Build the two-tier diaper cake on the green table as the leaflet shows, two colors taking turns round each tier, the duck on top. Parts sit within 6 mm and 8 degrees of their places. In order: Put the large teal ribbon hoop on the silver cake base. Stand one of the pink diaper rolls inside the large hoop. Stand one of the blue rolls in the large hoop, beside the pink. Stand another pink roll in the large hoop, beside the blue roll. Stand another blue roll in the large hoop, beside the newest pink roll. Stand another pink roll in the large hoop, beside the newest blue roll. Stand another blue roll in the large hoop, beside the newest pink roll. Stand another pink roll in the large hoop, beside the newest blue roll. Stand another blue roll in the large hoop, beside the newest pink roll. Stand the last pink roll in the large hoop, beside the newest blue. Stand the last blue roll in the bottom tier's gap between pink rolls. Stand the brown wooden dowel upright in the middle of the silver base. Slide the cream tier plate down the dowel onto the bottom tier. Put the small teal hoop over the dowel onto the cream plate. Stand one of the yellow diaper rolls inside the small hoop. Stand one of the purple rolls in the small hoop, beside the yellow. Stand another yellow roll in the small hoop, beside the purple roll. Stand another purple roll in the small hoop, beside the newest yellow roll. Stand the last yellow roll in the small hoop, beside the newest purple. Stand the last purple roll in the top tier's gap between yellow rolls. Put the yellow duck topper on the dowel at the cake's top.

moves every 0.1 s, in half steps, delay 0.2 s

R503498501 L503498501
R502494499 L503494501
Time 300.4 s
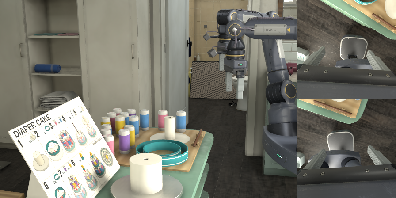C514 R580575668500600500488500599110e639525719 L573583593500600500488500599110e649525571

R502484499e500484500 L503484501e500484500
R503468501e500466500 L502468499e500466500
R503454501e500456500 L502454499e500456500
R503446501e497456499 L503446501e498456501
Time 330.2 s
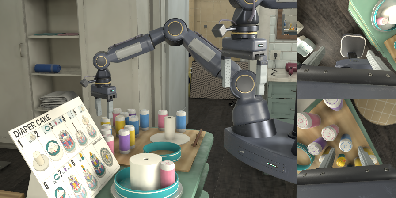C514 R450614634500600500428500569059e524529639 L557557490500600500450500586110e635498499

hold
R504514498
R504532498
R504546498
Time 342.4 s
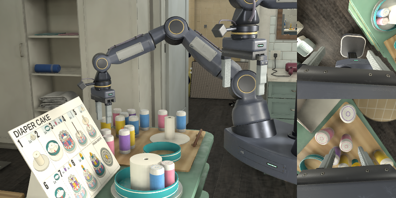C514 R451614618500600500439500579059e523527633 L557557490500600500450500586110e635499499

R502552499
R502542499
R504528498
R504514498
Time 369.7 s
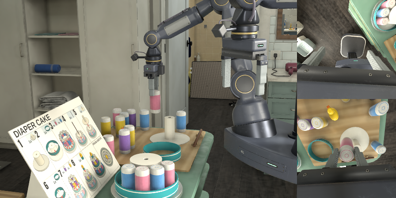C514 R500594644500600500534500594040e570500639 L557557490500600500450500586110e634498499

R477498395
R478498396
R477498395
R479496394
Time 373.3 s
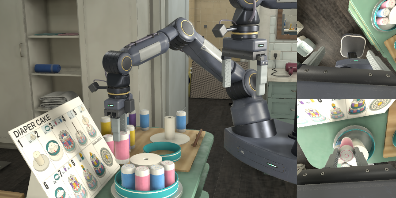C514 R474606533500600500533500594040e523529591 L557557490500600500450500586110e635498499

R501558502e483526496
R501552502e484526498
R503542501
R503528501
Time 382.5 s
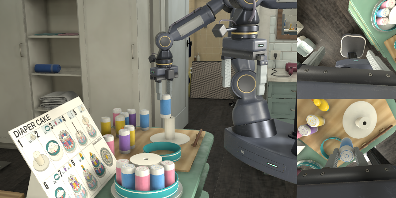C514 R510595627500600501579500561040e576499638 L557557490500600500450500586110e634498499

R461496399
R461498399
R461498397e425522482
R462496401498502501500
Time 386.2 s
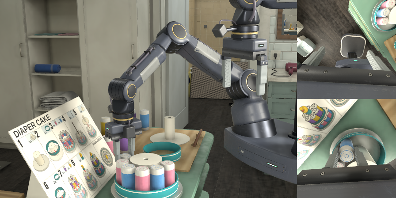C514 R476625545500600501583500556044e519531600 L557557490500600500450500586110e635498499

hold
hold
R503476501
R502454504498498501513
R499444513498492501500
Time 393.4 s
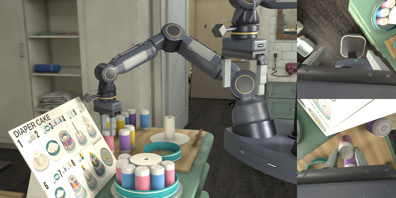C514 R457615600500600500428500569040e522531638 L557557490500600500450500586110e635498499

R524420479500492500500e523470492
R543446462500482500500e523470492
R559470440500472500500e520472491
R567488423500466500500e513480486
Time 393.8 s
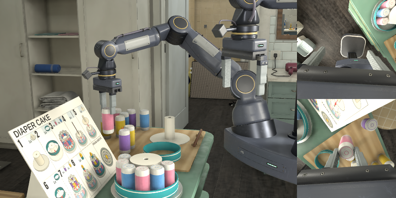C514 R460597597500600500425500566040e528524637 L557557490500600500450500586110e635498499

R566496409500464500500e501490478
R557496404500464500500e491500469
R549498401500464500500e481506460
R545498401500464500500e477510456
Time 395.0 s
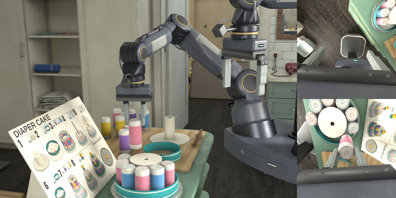C514 R485598553500600500401500516040e523524620 L557557490500600500450500586110e635498499

R503516501
R503534501500498500500
R503550503500496500500
R503560501500496500500
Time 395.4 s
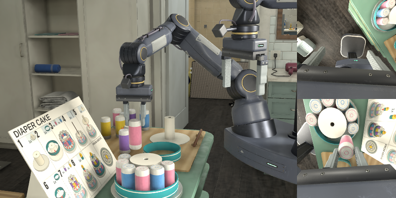C514 R485599552500600500401500516040e523525620 L557557490500600500450500586110e635498499

R501566502500496500500e477530497
R500562500e478530499
R503556501500496500500e483526496
R503552501500496500500e484524494
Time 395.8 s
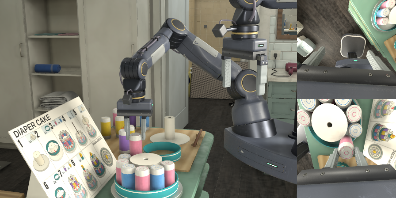C514 R485613553500600500401500513040e518531619 L557557490500600500450500586110e635498499

R503540501e488520497
R503528501
R503516501
hold
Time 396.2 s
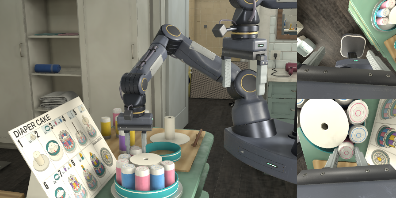C514 R485624553500600500401500511040e515535618 L557557490500600500450500586110e635498499

hold
R500498500500500500510
R500498500500500500507
R503498501
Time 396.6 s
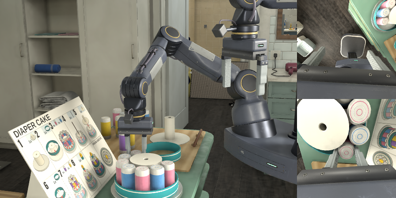C514 R485625553500600500401500511040e515535618 L557557490500600500450500586110e635498499

hold
hold
hold
hold
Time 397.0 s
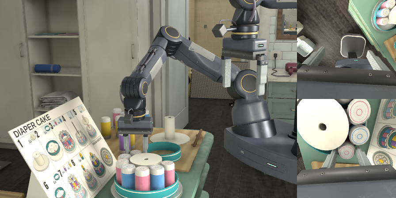C514 R485625553500600500401500511047e515535618 L557557490500600500450500586110e635498499

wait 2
R502476499
R502454504500500500512
R500444515
R499448533500502500500
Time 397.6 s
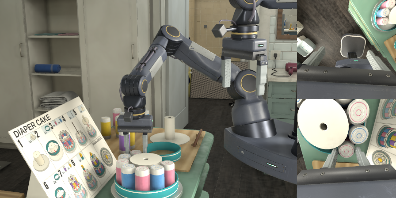C514 R485620553500600500401500511047e517533619 L557557490500600500450500586110e635498499

R494460561500510500500
R489474587500518500500
R487484603500524500500e535476566
R488492605500526500500
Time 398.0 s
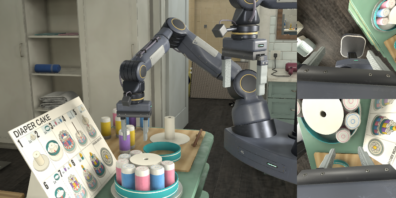C514 R484612565500600500402500518059e523526628 L557557490500600500450500586110e635498499

R488496605500528500500
R488498605500528500500
R488498605500528500500
R489498602500528500500
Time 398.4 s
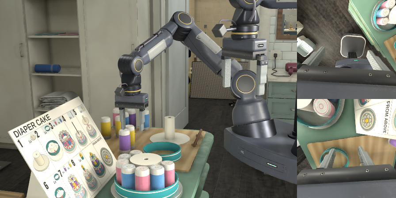C514 R480611588500600500407500538059e531522640 L557557490500600500450500586110e635498499

R489496607502530499500e533490536
R487496608502530499500e529494533
R488496605500528500500e525494528
R487496603501528502500e524496525
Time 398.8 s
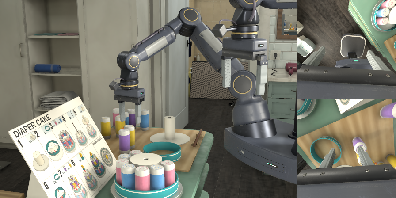C514 R478611610500600500418500557059e538519647 L557557490500600500450500586110e635499499

R487498603501528502500
R488498605500528500500
R488496605500528500500
R488496605502528499500
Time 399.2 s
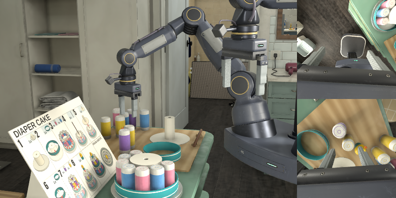C514 R474610633500600499431500573059e543518653 L557557490500600500450500586110e635499499

R488498601502528499500
R489498602500528500500
R489498602501528502500
R488500605501528502500e493528529
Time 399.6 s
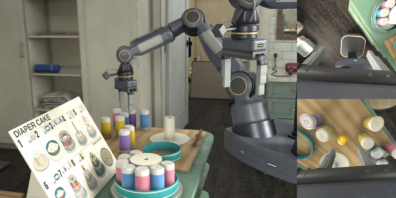C514 R471610655500600500448500585059e544521657 L557557490500600500450500586110e635499499

R489502596500522500500e491534530
R492508584500514500500
R494512557503508501500
R498514536
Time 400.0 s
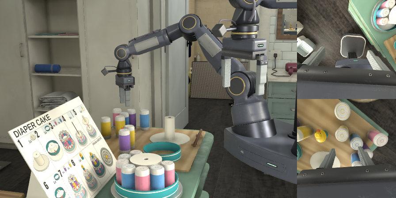C514 R468611676500600499463501593059e542528663 L557557490500600500450500586110e635499499

R500508515
R502502506500500500500
hold
hold
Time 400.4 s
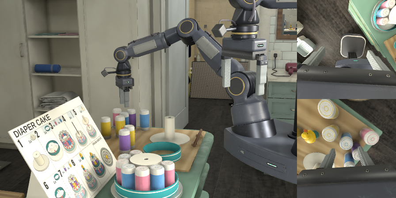C514 R468613681500600500464500593059e541530664 L557557490500600500450500586110e635499499

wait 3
R503496497
hold
hold
R502498499
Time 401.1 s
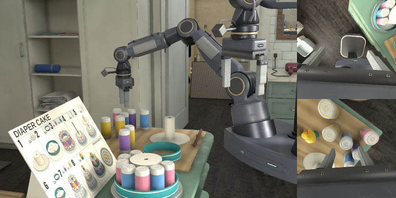C514 R468613681500600500464500593059e541530664 L557557490500600500450500586110e635499499

hold
R502508499
R503522501
R504538500
R503548501
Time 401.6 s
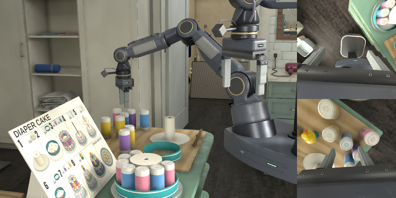C514 R468616681500600500464500593059e540531664 L557557490500600500450500586110e635499499

R502548499
R504536498
R504522498
R502508499
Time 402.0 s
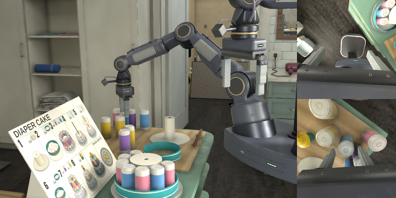C514 R468626681500600500464500593059e538535666 L557557490500600500450500586110e635499499

hold
hold
R504496498500500500475
hold
hold
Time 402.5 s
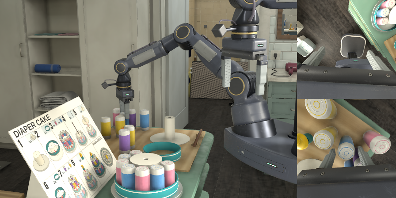C514 R468627681500600500464500593059e537535666 L557557490500600500450500586110e635499499

hold
hold
hold
hold
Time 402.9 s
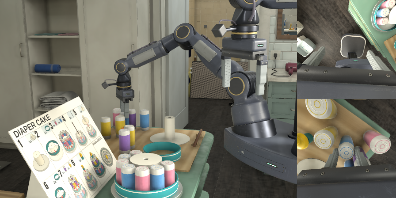C514 R468627681500600500464500593040e538535666 L557557490500600500450500586110e635499499

hold
R503478501500500500492
R503452501
R502422499
R504404498
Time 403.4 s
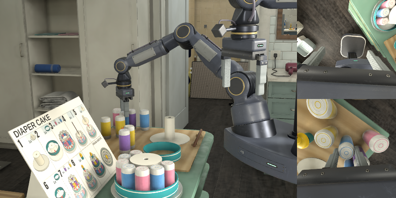C514 R468622681500600500464500593040e538533665 L557557490500600500450500586110e635499499

R504400498e519470490
R504408494
R509430470500498500500
R517452438500496500500
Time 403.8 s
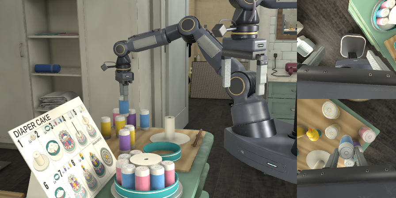C514 R468602681500600500464500593040e542526662 L557557490500600500450500586110e635498499

R522468414500494500500
R527482399500490500500
R528492392500488500500
R527496391498486501500
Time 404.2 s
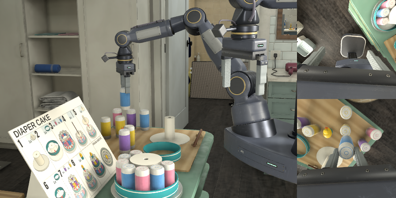C514 R471595667500600500461500592040e546520658 L557557490500600500450500586110e635498499

R527496391498486501500
R529496390500488500500e511484480
R527496391500488500500
R527498391499486498500
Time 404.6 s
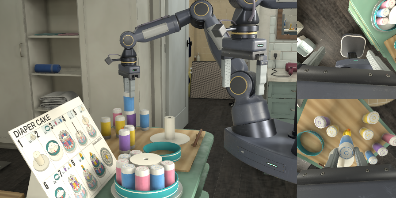C514 R477594640499600501451499587040e552511650 L557557490500600500450500586110e635498499

R528496392497486499500
R528496392498488501500
R527496391500488500500
R527498389500486500500
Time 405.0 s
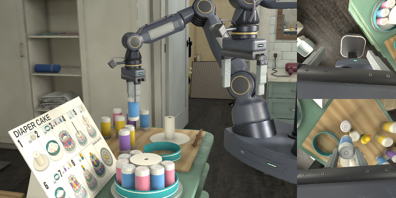C514 R483594617500600500443500582040e551510646 L557557490500600500450500586110e635499499

R525498391500486500500
R527498395498488501500e466512482
R528498392498488501500e460516478
R527498391500486500500
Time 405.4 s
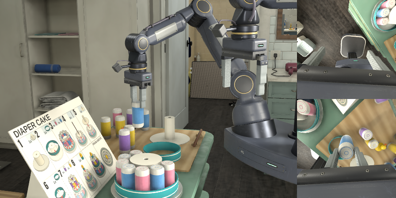C514 R488594593500600500435499576040e545511641 L557557490500600500450500586110e635498499

R526498393500486500500
R527498395497488499500
R527502399497490499500
R524508407500492500500
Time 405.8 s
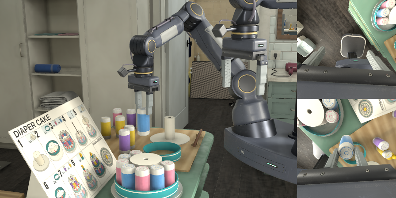C514 R494594570500600500428500569040e536515633 L557557490500600500450500586110e635498499

R517514434
R511516460
R506510484498500501500e486512493
R503502497
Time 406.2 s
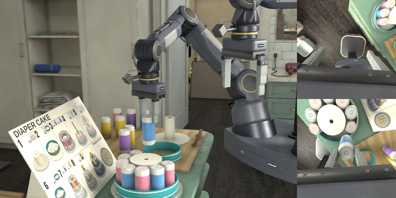C514 R497597555500600501426500567040e529518623 L557557490500600500450500586110e635498499

hold
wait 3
R502500504
hold
R502500504
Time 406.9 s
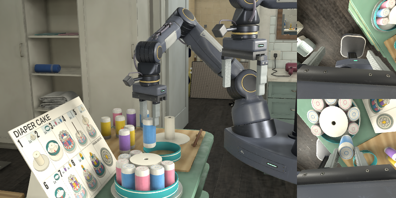C514 R497597554500600500425500567040e529519624 L557557490500600500450500586110e635498499

hold
hold
hold
R502514499
R502534499
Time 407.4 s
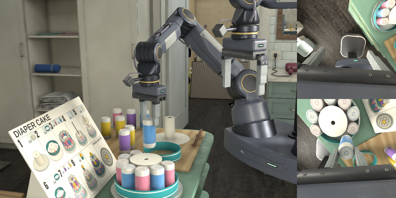C514 R497598555500600500425500567040e529519624 L557557490500600500450500586110e635498499

R502552499
R500558500
R503562501
R503560501
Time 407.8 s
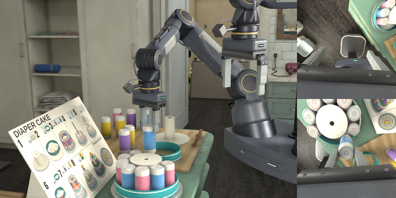C514 R497606554500600500425500567040e525522622 L557557490500600500450500586110e635498499

R503556501
R503552501
R501540502e482524494
R502530499
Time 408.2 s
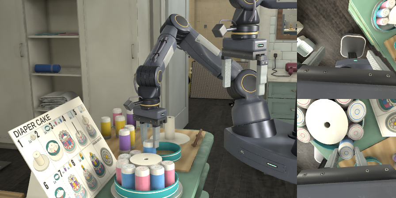C514 R497620554500600500426500567040e521527620 L557557490500600500450500586110e635498499

R502516499
hold
hold
R501498502500500500510
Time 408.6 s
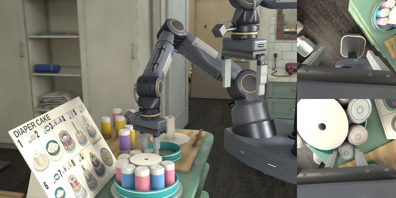C514 R497625554500600500426500567040e520529620 L557557490500600500450500586110e635499499

R501498502500500500507
hold
hold
hold
hold
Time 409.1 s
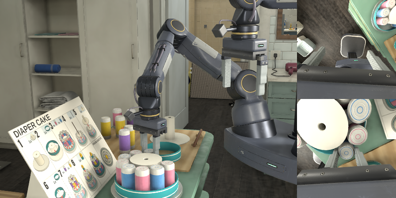C514 R497625555500600500425500567047e520529620 L557557490500600500450500586110e635499499

hold
hold
R503476501
R502452504500500500512
R498442516
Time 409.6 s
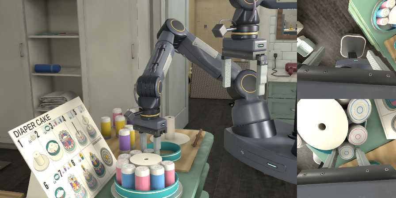C514 R497623555500600500426500567047e520528620 L557557490500600500450500586110e635499499

R492446538498502501500
R483462568497508503500
R477474594497512503500e542474567
R474486607495516504500e544478568
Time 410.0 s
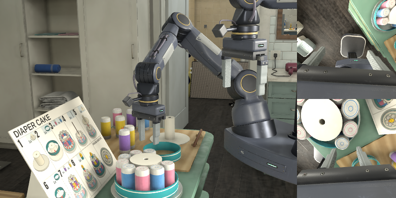C514 R495613562499600499427500569059e527522627 L557557490500600500450500586110e635499499

R474494607495518504500e547478560
R474498607496518506500e548478551
R474498607494518507500
R473498609494520507500
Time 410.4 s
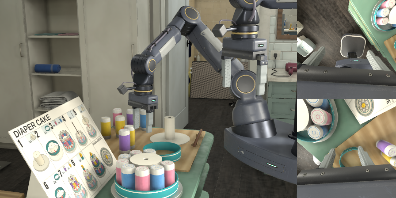C514 R489611585495600496436500577059e537517641 L557557490500600500450500586110e635499499

R473498609497520508500
R475498609497520508500
R474498607496520506500
R473496609497520508500
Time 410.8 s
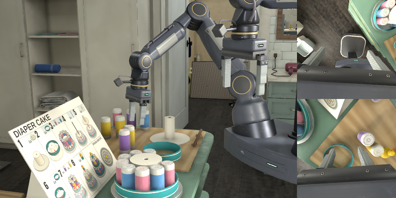C514 R483611608489599493448500586059e547513648 L557557490500600500450500586110e635499499

R474496607497518508500e522502526
R475496604497518508500e516506528
R474498607497520508500
R473498605499520507500
